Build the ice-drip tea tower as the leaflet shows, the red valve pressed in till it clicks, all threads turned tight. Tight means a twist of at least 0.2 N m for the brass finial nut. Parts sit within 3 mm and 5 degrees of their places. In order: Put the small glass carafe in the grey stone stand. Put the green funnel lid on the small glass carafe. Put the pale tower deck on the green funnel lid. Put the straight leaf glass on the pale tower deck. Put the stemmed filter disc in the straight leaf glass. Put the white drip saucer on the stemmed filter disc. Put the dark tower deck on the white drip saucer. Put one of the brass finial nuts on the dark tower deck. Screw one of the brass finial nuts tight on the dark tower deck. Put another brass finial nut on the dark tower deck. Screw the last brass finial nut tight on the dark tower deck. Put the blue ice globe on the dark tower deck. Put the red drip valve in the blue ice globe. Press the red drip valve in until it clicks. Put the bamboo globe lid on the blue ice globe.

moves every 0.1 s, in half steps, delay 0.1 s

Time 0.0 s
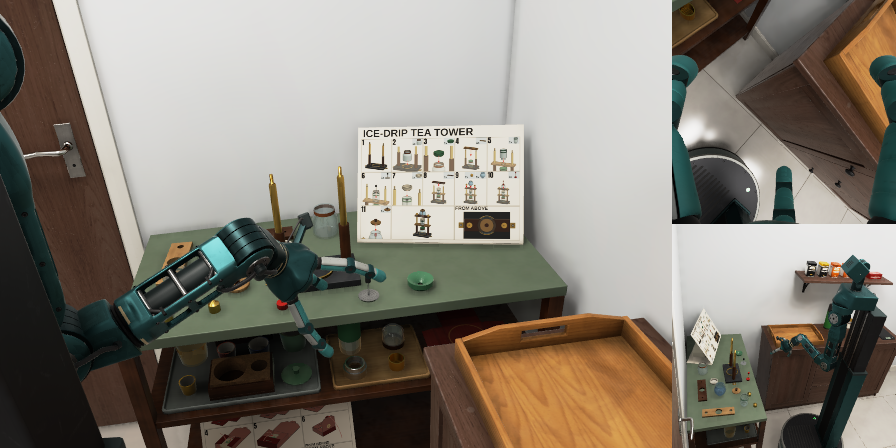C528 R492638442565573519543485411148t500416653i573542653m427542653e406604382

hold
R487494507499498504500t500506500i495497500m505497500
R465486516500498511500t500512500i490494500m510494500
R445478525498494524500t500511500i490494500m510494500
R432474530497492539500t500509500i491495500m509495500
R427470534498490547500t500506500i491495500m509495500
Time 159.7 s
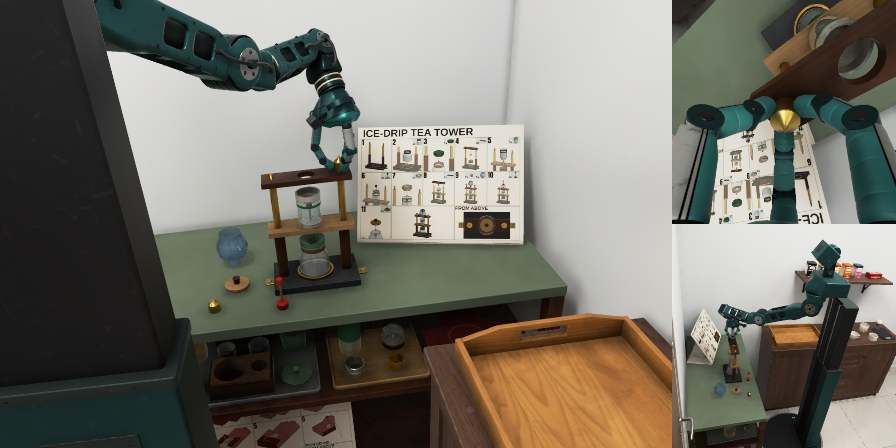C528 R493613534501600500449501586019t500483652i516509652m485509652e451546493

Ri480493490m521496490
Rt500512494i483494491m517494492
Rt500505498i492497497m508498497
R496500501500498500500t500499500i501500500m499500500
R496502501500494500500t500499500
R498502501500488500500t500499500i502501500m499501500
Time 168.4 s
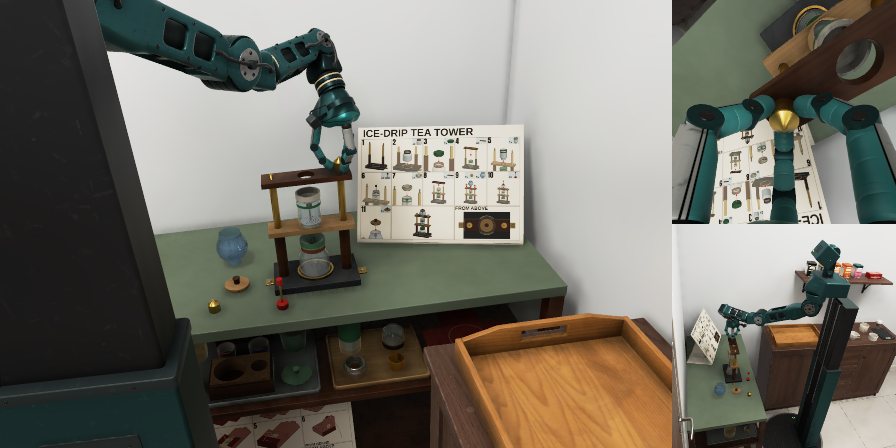C528 R493612534500600500443500582023t500481653i517510652m483510653e449550492

R491498503500468500500t500498499i501500499
R486500503498468501500t500495499i504502499m495503499
R482502502500468500500t500491499i508504500m493504500
R478502499500468500500t500492499
R477502493500468500500t500495499
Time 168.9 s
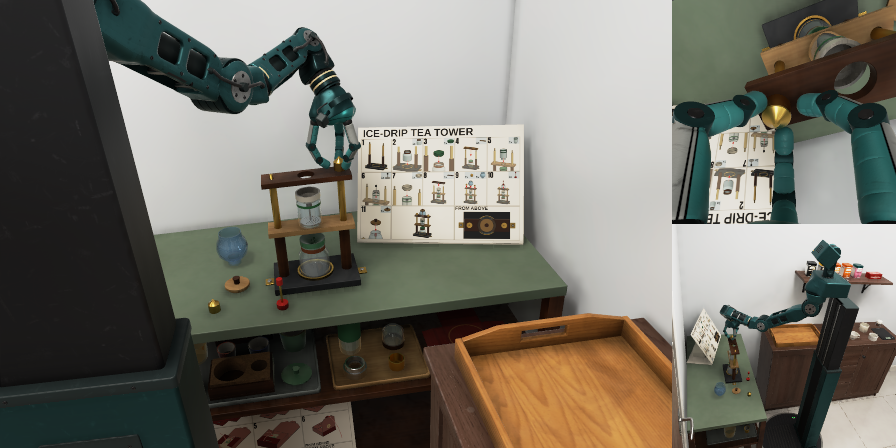C528 R490612535500600500421500562038t500471653i522513652m477513652e444559487

R476500491500468500500m498501500
R477500493500468500500
R476500498500470500500t500502500
R477502502500470500500t500504500
R479502505500468500500t500506499
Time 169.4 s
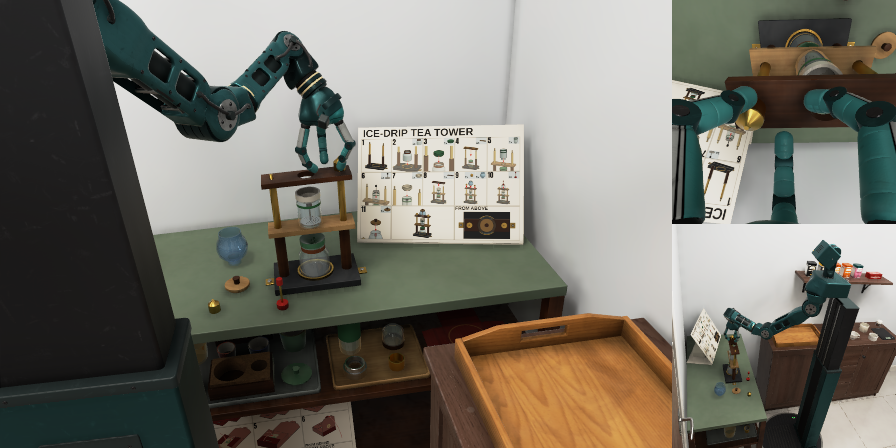C528 R484612533500600500406501534046t500465653i525514652m475515653e438567481

R481502513500468500500t500507499
R486500520502468499500t500506499
R495500523503466501500t500504500
R507502519501468502500
R513502512500468500500t500499501
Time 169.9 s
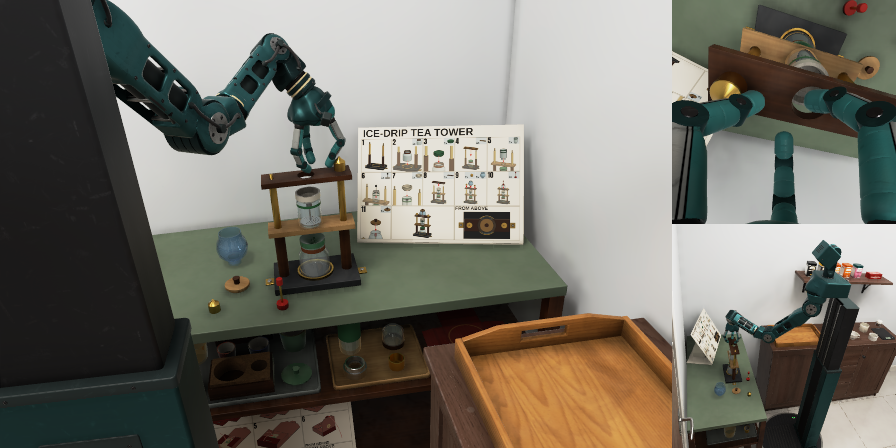C528 R481612536500600500400500507041t500473652i525514652m475515653e436570479

R518500504500468500500t500497501
R520500497500468500500
R523500492500470500500t500496501
R525502487500470500500t500495501
R524502483500470500500t500494501
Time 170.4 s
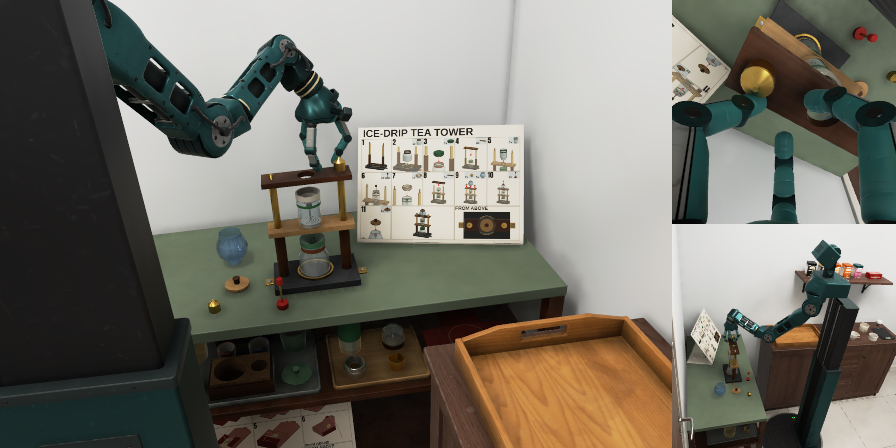C528 R485612537500600500403500477040t500474652i525514652m475515653e438571476

R522502479500472500500
R520502474500478500500t500495501
R514500474500486500500
R505500477t500501500
R500502481t500503500
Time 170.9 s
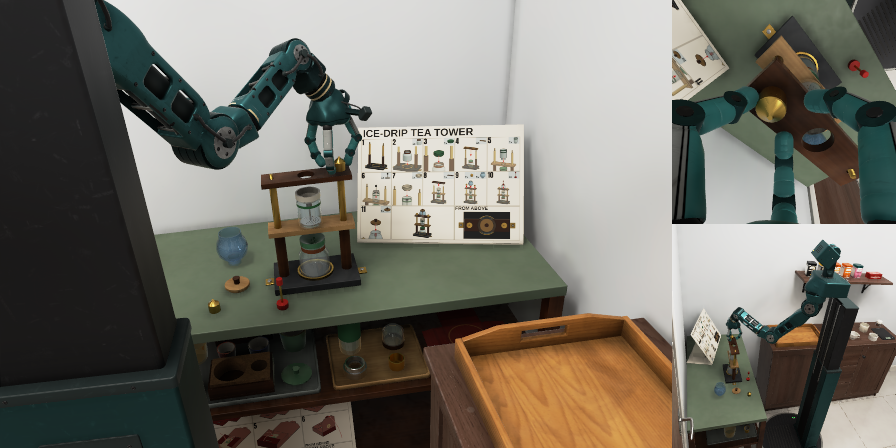C528 R490612532501600500410501457045t500466653i525514652m475515653e440574471

R496502482t500504499
R492500482t500505499
R485500482t500506498
R478500485t500507498
R472498493t500508498
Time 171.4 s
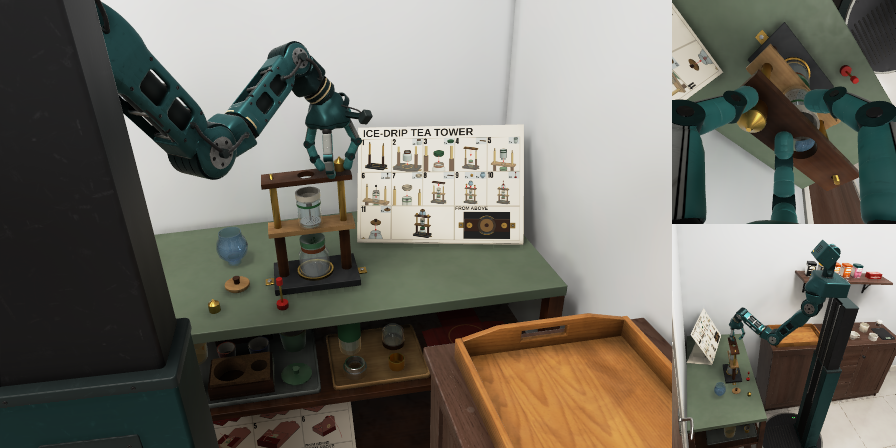C528 R489612528501600500410501457045t500466653i525514652m475515653e438577467

R468498500
R471500514t500504499
R478502521t500501500
R488500527t500498501
R499500528t500497501
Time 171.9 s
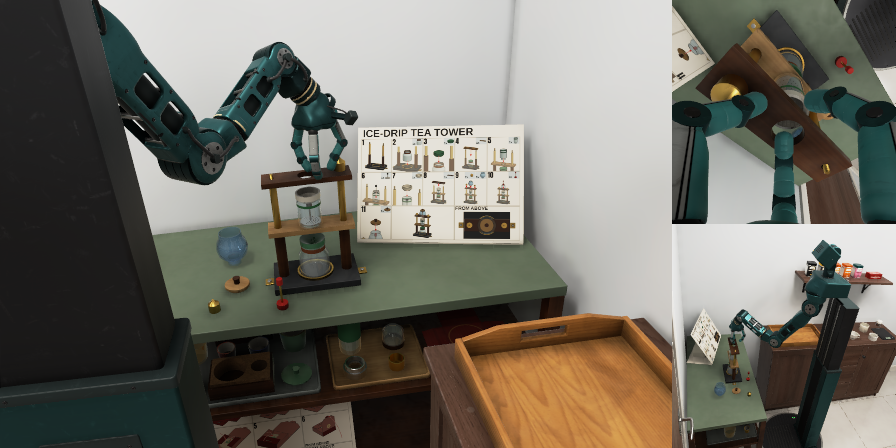C528 R482612530501600500410501457040t500474651i525514652m475515653e435577469

R509500526t500496501
R515500520t500495501
R522500514t500494502
R527502505t500493502
R529502498500500500500t500493502
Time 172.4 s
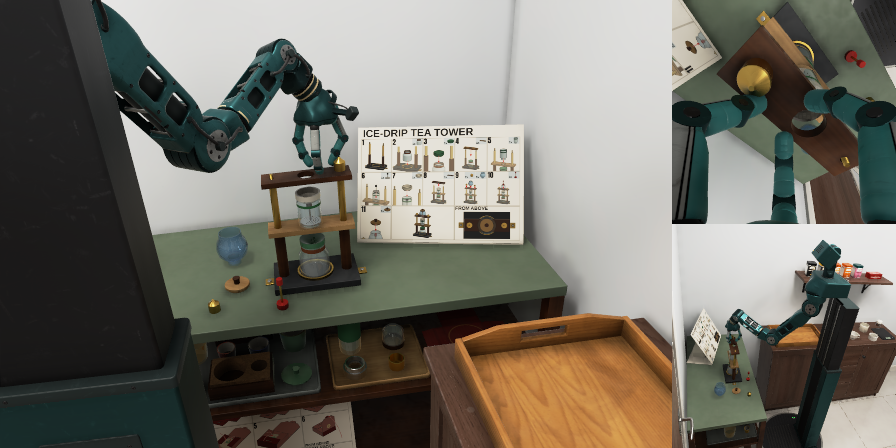C528 R485612536500600500410500457040t500474652i525514652m475515653e438574473

R528500490t500493502
R524500483t500495501
R517500481
R506500487t500501499
Rt500503499
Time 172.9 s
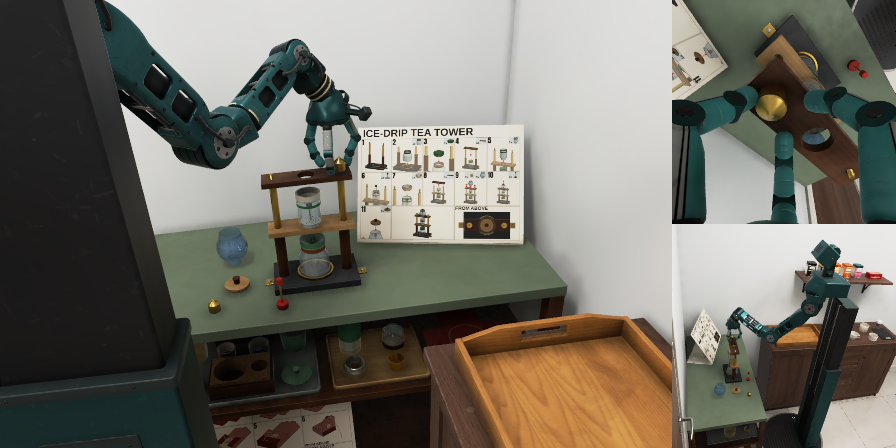C528 R490612533500600500410500457045t500466654i525514652m475515653e440574472

Rt500504499
Rt500505499
Rt500506499
R501498496t500506499
R501498491
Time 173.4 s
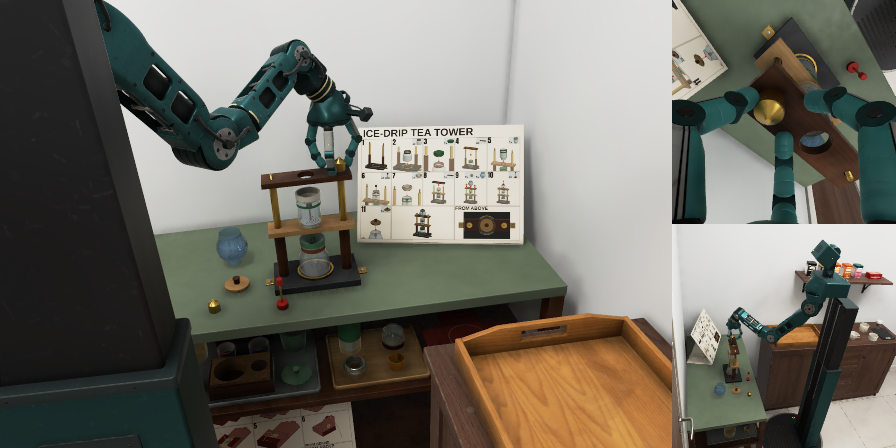C528 R490612533500600500410500457044t500467653i525514652m475515653e440574472

R498498484t500506498
R495498480t500507498
R490498478
R485498480t500508498
R478500485t500509497
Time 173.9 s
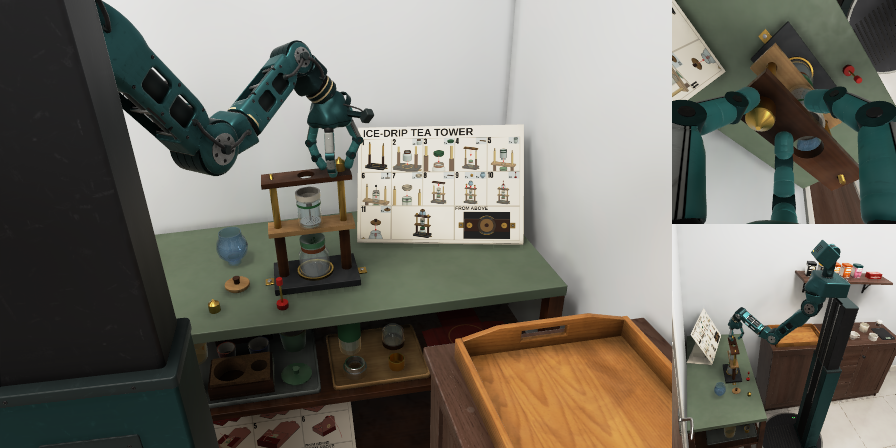C528 R490612529500600500410500457044t500467653i525514652m475515653e439576469

R471498491t500509497
R468498500
R470500511
R479502518t500498501
R486502522t500495502
